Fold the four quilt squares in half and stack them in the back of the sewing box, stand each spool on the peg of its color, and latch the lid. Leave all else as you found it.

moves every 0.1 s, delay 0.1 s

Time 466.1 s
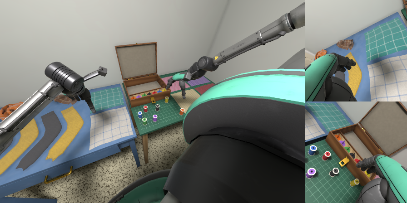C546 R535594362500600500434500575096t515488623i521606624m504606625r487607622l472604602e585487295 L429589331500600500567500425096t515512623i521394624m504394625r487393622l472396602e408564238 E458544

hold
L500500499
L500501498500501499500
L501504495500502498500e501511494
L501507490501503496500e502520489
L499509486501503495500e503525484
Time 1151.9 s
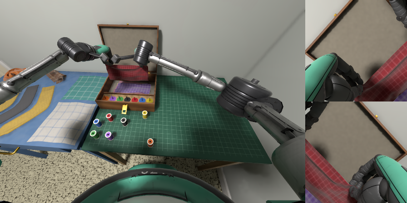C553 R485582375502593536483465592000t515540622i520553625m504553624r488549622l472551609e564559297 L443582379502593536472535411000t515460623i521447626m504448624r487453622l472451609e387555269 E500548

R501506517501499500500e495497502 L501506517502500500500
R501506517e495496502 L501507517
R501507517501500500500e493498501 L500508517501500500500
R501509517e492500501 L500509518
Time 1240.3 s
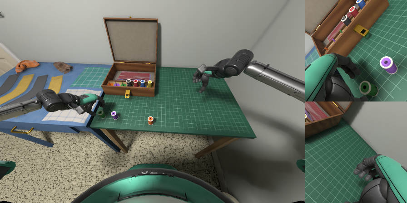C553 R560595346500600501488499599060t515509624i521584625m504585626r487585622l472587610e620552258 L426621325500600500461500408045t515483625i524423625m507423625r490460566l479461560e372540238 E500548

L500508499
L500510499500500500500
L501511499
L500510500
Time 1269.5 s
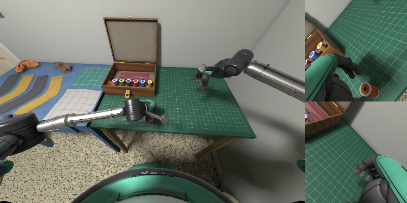C553 R560595346500600501488499599060t515509624i521584625m504585626r487585622l472587610e620552258 L498620315500600500462500408046t515484625i524423626m506423625r490460566l478461559e404574275 E500548

hold
hold
L500500500
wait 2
L499502499
L499504498
L498506498
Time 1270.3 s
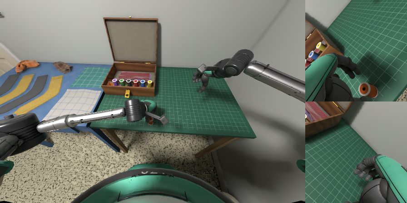C553 R560595346500600500488500599060t515509624i521584625m504585626r487585622l472587610e620552258 L498621315500600500462500408046t515484625i524423626m506423625r490460566l478461559e404574275 E500548

L498507498500501500500
L499509499
L499511500
L500511500
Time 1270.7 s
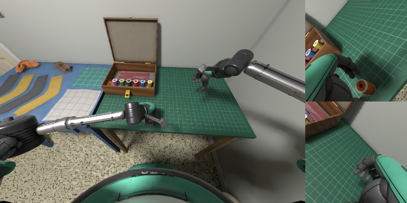C553 R560595346500600501488499599060t515509624i521584625m504585626r487585622l472587610e620552258 L498625315500600500461500408046t515484625i524423626m506423625r490460566l478461559e403575274 E500548

L500509500
L500507500
L500505500
hold
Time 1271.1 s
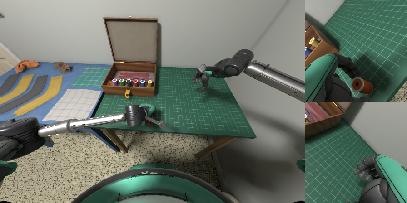C553 R560595346500600501488499599060t515509624i521584625m504585626r487585622l472587610e620552258 L498628315500600500461500408046t515484625i524423626m506423625r490460566l478461559e403576273 E500548

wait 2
Lt500493500i500506500m500505500
hold
Lt500494500i500506500m500505500
Lt500495500i500506500m500505500
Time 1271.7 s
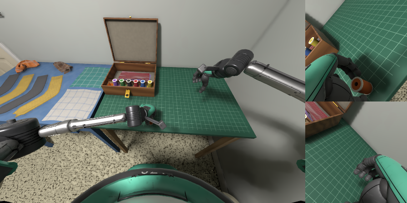C553 R560595346500600501488499599060t515509624i521584625m504585626r487585622l472587610e620552258 L498629315500600500461500408035t515478625i524428626m506427625r490460566l478461559e403576273 E500548

Lt500495500i500506500m500505500
Lt500495500i500506500m500505500
Lt500495500i500506500m500505500
Lt500500499i499501500m500505500
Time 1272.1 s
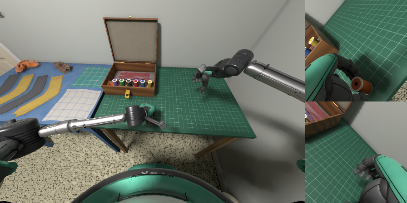C553 R560595346500600501488499599060t515509624i521584625m504585626r487585622l472587610e620552258 L498629315500600500461500408025t515474625i524434626m506433625r490460566l478461559e403576273 E500548

Lm500505500
Lm500506500
Lt501494499i500505499m500501499
Lt501485497i499509498m500503498r500500498l501500498
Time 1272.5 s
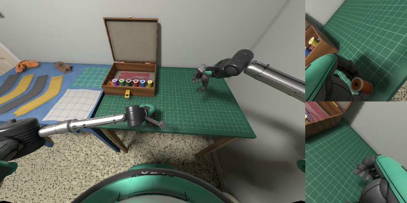C553 R560595346500600500488500599060t515509624i521584625m504585626r487585622l472587610e620552258 L498629315500600500461500408024t515476624i523434626m506438626r490460566l478461559e403576273 E500548

Lt501482496i499509498m500504497r500500497
Lm500506497l501500497
Lt502485496i499509497r500500497
Lt503484496i499510497r500500497l501500498
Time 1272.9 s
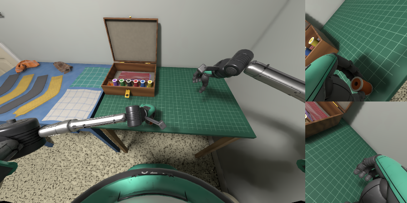C553 R560595346500600501488499599060t515509624i521584625m504585626r487585622l472587610e620552258 L498629315500600500461500408021t514473624i524435626m506437625r490460563l479461557e403576273 E500548

Ll500500498
Lr500500497l500500498
Lt503483495l500500498
Lt503482495i498510497m499507498r500499497l500499498
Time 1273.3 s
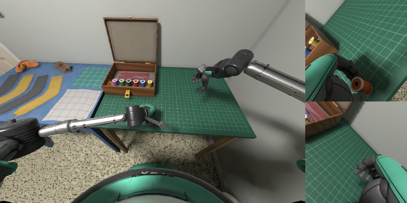C553 R560595346500600501488499599060t515509624i521584625m504585626r487585622l472587610e620552258 L498629315500600500461500408021t514473624i525436626m506437625r490460559l479460554e403576273 E500548

Ll500499498
L500497499i498511497m500507497
L500492499t504481495r499499499l500499499
L500486500m500507497l500499499e499493505
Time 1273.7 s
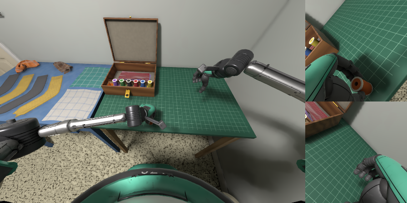C553 R560595346500600500488500599060t515509624i521584625m504585626r487585622l472587610e620552258 L498627314500600500461500408021t514473624i524436626m506438625r490459557l478459552e403576273 E500548

L500481500t503480494i498512496r499499499
L497478503500499501500r500499499
L491477507500498500500r500498499
L484478512500498500500t503479494m500508497
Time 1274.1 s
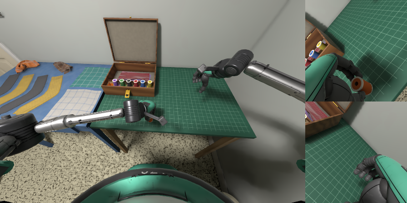C553 R560596346500600501488499599060t515509624i521584625m504585626r487585622l472587610e619552258 L497619315500600500462500408021t514473624i524436626m506438625r490458556l478458551e403573275 E500548

L478480516500498500500
L475484519500497500500
L475488518500497500500
L476491517500498500500
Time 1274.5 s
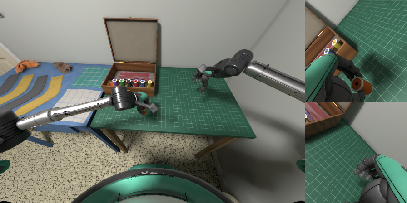C553 R560596346500600501488499599060t515509624i521584625m504585626r487585622l472587610e620552258 L486611323500600500466500406021t514473624i524436626m507438625r490457556l478458551e395566273 E500548

L476492516500498500500
L475492516500498500500
L473492516500497500500e486486492
L473493516e487486492
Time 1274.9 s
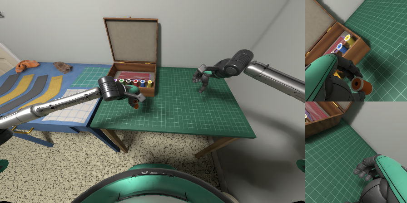C553 R560596346500600500488499599060t515509624i521584625m504585626r487585622l472587610e620552258 L476608330500600500468500405021t514473624i524436626m507438625r490457556l478458551e391563270 E500548

L473494516500498500500e488488491
L472495516500498500500
L472495517501497500500
L472495517501497500500
